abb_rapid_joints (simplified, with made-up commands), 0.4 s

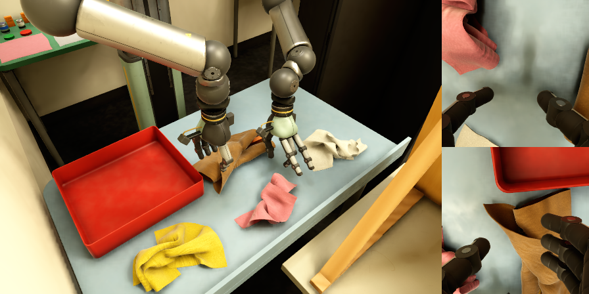R joints 70 24 -101 82 -68 -15 -33, 505 -122 108, -1 0 -100, -100 1 1, 53, tips 0 -36 145, 23 35 147, 0 34 146, -23 34 146. L joints 30 15 -45 68 -50 -52 89, 568 67 40, 22 -14 -96, -97 -1 -22, 45, tips 0 32 145, 23 -101 131, 0 -30 147, -23 -103 129. Torso joints 916. Base. Camera 974 -440 714, -58 41 -70, 60 80 -2
T_ROB_R: MoveAbsJ [69.5,24.0,-101.4,81.5,-67.7,-15.0,-33.2], v10, fine, tool0;
T_ROB_R: g_MoveTo 52.6;
T_ROB_R: Set_thumb [0.0,-35.9,144.7];
T_ROB_R: Set_index [23.0,34.6,146.7];
T_ROB_R: Set_middle [0.0,34.4,146.3];
T_ROB_R: Set_ring [-23.0,34.4,146.5];
T_ROB_L: MoveAbsJ [30.1,14.7,-44.6,67.6,-50.3,-52.1,88.6], v10, fine, tool0;
T_ROB_L: g_MoveTo 44.9;
T_ROB_L: Set_thumb [0.0,32.2,144.9];
T_ROB_L: Set_index [23.0,-100.5,131.1];
T_ROB_L: Set_middle [0.0,-30.4,146.6];
T_ROB_L: Set_ring [-23.0,-102.5,128.9];
Set_torso [916.2];
Set_base [0.0,0.0,0.0];

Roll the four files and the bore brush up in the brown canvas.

T_ROB_R: MoveAbsJ [67.1,25.1,-100.2,77.8,-67.5,-8.7,-34.5], v80, fine, tool0;
T_ROB_R: g_MoveTo 85.9;
T_ROB_R: Set_thumb [0.0,-54.0,144.8];
T_ROB_R: Set_index [23.0,52.5,146.8];
T_ROB_R: Set_middle [0.0,52.3,146.4];
T_ROB_R: Set_ring [-23.0,52.3,146.6];
T_ROB_L: MoveAbsJ [27.8,17.3,-36.8,73.5,-61.9,-50.2,93.9], v100, fine, tool0;
T_ROB_L: g_MoveTo 45.2;
T_ROB_L: Set_thumb [0.0,32.5,144.8];
T_ROB_L: Set_index [23.0,-102.6,129.1];
T_ROB_L: Set_middle [0.0,-30.3,146.6];
T_ROB_L: Set_ring [-23.0,-102.0,129.4];
